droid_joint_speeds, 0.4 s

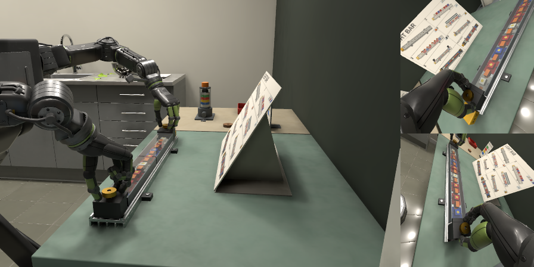R joints 90 69 -96 98 110 -53 -39, 482 -292 72, 1 -2 -100, 51 86 -1, 36, tips 15 21 124, 24 72 126, 6 73 125, -10 41 66, -22 39 59. L joints 107 68 -118 112 82 -41 18, 477 258 70, -1 -1 -100, -86 51 1, 36, tips 15 -21 124, 24 -72 125, 6 -72 125, -10 -40 66, -21 -39 59. Torso joints 383. Base. Camera 743 -874 368, -12 95 -28, 99 12 0

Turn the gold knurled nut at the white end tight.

[-0.05, -0.45, 0.07, -0.76, 0.63, -0.98, -1.71, 0.62, 0.000, 0.000, 0.000, 0.000, 0.000, 0.000, 0.000, 0.000, 0.000, 0.000, 0.000, 0.000, 0.000, 0.000, 0.000, -0.24, -0.18, 0.30, 0.35, -1.13, -0.96, 2.32, 0.63, 0.000, 0.000, 0.000, 0.000, 0.000, 0.000, 0.000, 0.000, 0.000, 0.000, 0.000, 0.000, 0.000, 0.000, 0.000, -0.005, 0.000, 0.000, 0.000]
